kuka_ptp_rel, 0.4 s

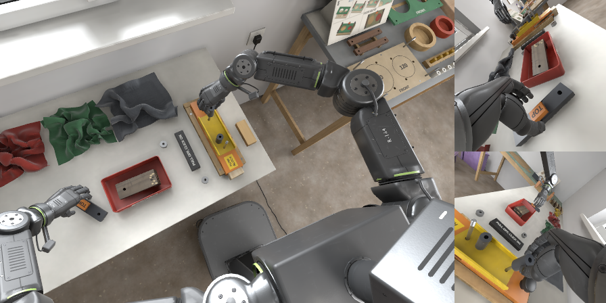R joints 89 13 -106 65 131 -51 -64, 553 50 141, 1 3 -100, -14 99 2, 17, tips 13 23 104, 17 53 105, 3 53 105, -11 47 102, -23 48 92. L joints 61 81 -93 65 144 -59 -100, 409 533 43, 0 0 -100, -53 85 0, 48, tips 13 -9 104, 18 -69 105, 3 -70 105, -10 -70 102, -23 -72 92. Torso joints 793. Base. Camera 244 231 866, 20 -23 -95, -36 -92 15

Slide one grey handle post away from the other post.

R: PTP_REL {A1 -3.77, A2 -1.08, A3 0.18, A4 -2.78, A5 -1.05, A6 1.10, A7 -2.41}
R: GRIP(2.3)
R: SET_thumb({thumb_x -1.8, thumb_y -0.6, thumb_z 0.0})
